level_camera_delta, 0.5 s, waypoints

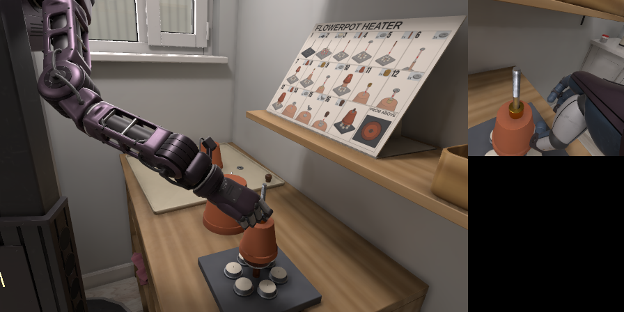R 50 328 502, 30 86 40, 86 -7 -50, 20, tips 13 17 90, 14 62 91, 5 37 62, -8 34 55, -19 34 49. Base. Camera 1319, 2 37 93, 100 -5 0

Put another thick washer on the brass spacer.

R549339576500512500509t499494500i499506500m500500500r500501500l501499501
